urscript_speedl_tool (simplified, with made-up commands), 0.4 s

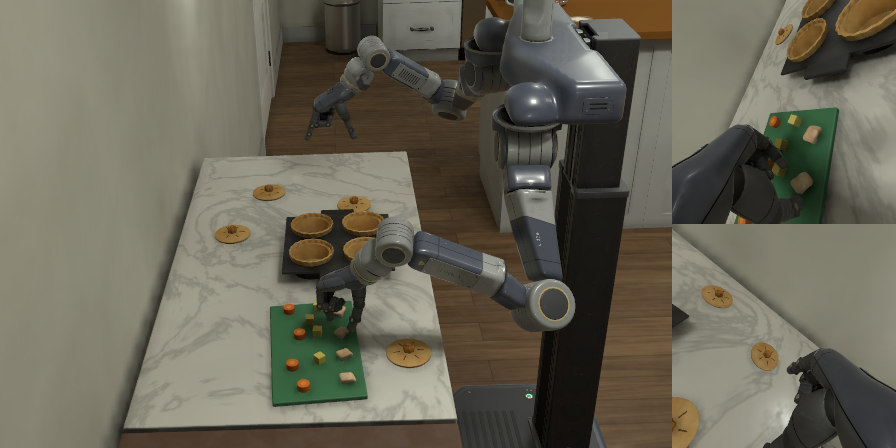R -45 868 1985, 0 100 1, -100 0 0, 72, tips 15 -13 123, 15 104 124, 6 44 74, -10 40 67, -21 39 61. L -23 974 1339, -11 98 -14, 77 0 -64, 22, tips 15 -21 125, 15 -73 125, 6 -43 75, -10 -40 67, -21 -39 59. Base. Camera 1021, -2 49 87, 100 3 0

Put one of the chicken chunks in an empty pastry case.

right: speedl(in_tool([0.000, 0.000, 0.000, 0.00, 0.00, 0.00]), a=5)
right: rq_move(113)
right: set_thumb([0.000, 0.033, 0.003])
right: set_index([-0.001, -0.038, 0.005])
right: set_middle([0.000, 0.000, 0.000])
right: set_ring([0.000, 0.000, 0.000])
right: set_little([-0.002, 0.002, -0.002])
left: speedl(in_tool([0.010, 0.001, 0.037, 0.00, 0.00, 0.00]), a=5)
left: rq_move(197)
left: set_thumb([0.000, 0.000, 0.000])
left: set_index([0.000, 0.000, 0.000])
left: set_middle([0.000, 0.000, 0.000])
left: set_ring([0.000, 0.000, 0.000])
left: set_little([0.000, 0.000, 0.000])
set_base([0.000, 0.000, 0.000])
